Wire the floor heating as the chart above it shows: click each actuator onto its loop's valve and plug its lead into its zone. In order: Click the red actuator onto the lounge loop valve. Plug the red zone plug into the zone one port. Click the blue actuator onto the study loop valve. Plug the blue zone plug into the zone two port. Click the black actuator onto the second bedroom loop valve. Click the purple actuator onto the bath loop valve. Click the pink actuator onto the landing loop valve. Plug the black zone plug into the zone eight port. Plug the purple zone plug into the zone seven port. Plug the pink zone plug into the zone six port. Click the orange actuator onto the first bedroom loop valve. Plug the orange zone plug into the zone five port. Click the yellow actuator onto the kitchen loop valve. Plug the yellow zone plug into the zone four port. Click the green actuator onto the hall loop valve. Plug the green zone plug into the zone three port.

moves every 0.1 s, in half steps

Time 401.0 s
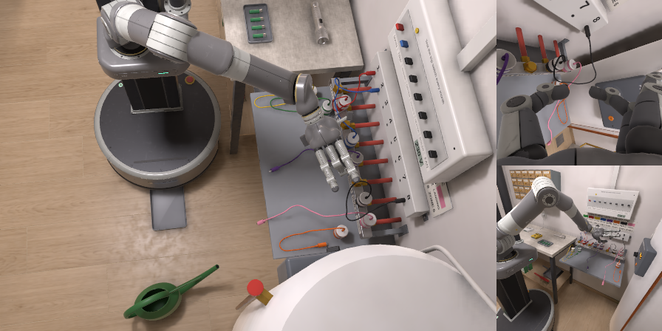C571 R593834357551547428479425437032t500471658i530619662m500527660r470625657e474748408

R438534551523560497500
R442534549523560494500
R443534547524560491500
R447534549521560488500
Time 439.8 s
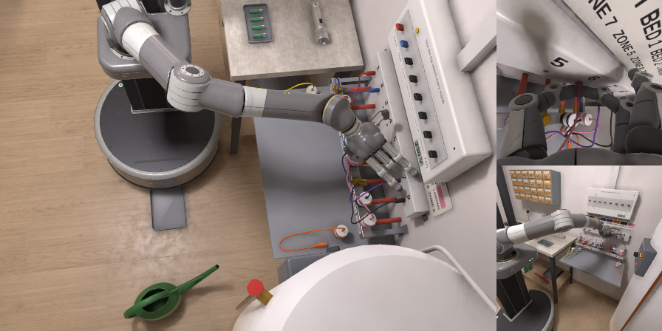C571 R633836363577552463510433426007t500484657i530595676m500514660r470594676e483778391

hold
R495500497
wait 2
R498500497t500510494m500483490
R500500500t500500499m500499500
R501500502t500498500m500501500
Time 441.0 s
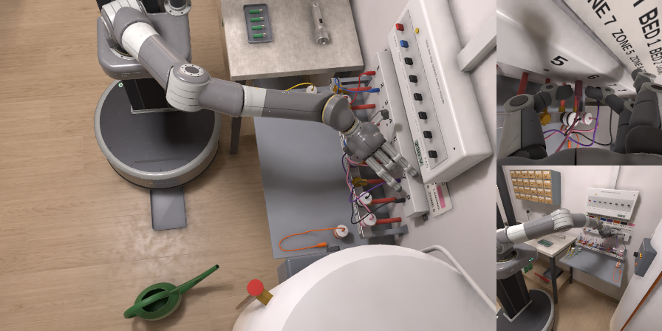C571 R631836363576553463510433426023t500476657i530603672m500521661r470602673e482777391

R449468520i500516489m500502499r500516490
R438464521i500512490r500513491e445450495
R430462525500502503500t500501500i500509493r500511491e442444500
R429460526501504504500t500501500i500506495r500508494e442440507
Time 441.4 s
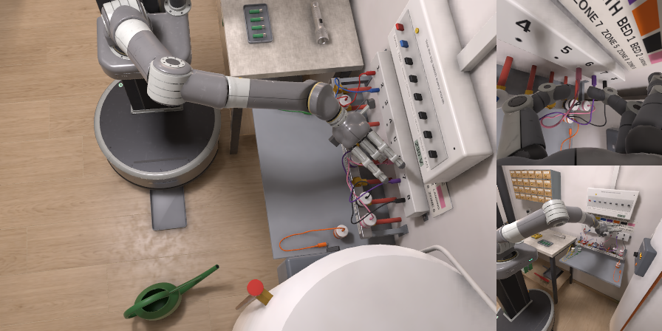C571 R620829368576552462509433427027t500474658i530620661m500523660r470618662e470766390

R439466523501502504500e451448513
R454478516500502503500r500502498e464462513
R476488509500502503500e482480506
Re497494502
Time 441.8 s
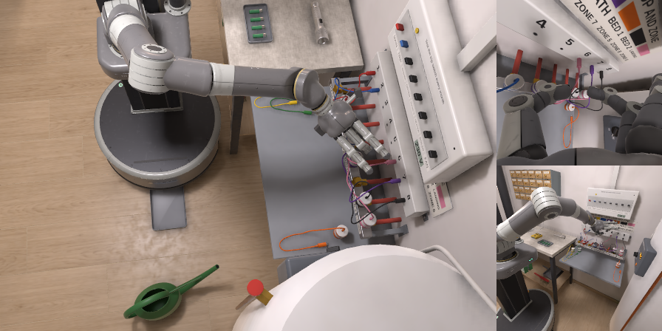C571 R608823372575553460509433427026t500474658i530624657m500523660r470624657e462757392

hold
hold
hold
hold
hold
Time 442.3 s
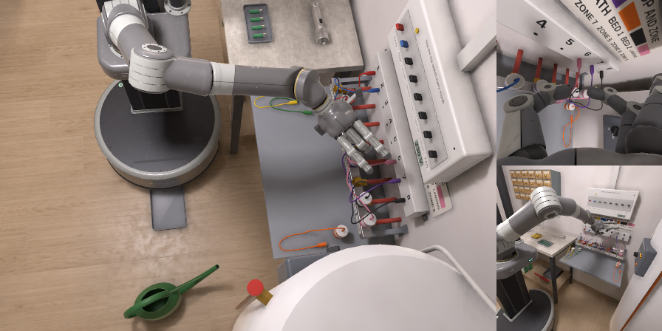C571 R608822372574554460510433426026t500474658i530624657m500523660r470624657e462757392

R489508486504504499500t500491500m500509501
R476518470510510500500t500486504m500514504
R463532453516516500500m500512504
R457542442518520501500
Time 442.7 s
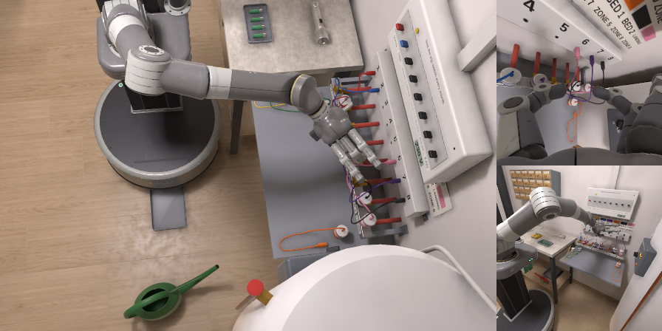C571 R603827366571557459504438421048t500464661i530624657m500535663r470624657e460758391

R455552436522522498500t500497501
R455558433523526497500e482528474
R463566437523526497500e491536472
R473570443523526497500e497540474
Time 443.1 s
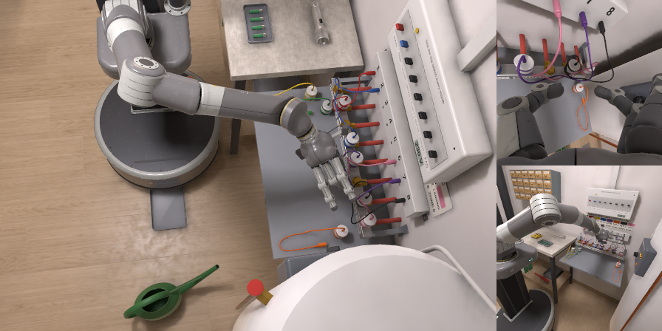C571 R594840352564563457487453413052t500461662i530624657m500537664r470624657e456764386

R483574450523526494500e507544477
R493578452522526493500e514552476
R500576454521526491500e520558477
R503574452521526491500e520560480
